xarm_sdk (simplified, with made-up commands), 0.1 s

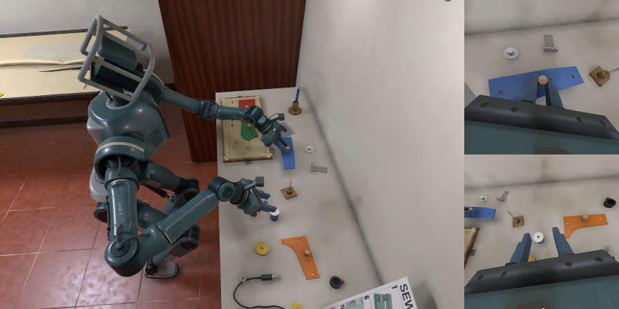R 510 -329 149, 72 17 -67, 23 -97 0, 44. L 641 -1 56, 64 -36 -68, -49 -87 0, 16. Base. Camera 385 -896 979, 2 69 -72, 100 -7 -5
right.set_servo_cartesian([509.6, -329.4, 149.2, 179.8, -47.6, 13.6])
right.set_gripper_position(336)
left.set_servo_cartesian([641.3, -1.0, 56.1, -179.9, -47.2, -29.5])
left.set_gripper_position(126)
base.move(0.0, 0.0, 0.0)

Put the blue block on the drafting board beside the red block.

right.set_servo_cartesian([509.4, -329.5, 149.1, 179.7, -47.6, 13.6])
left.set_servo_cartesian([623.1, 31.1, 78.1, -179.9, -47.2, -29.5])
left.set_gripper_position(0)
base.move(0.2, 0.2, 0.0)
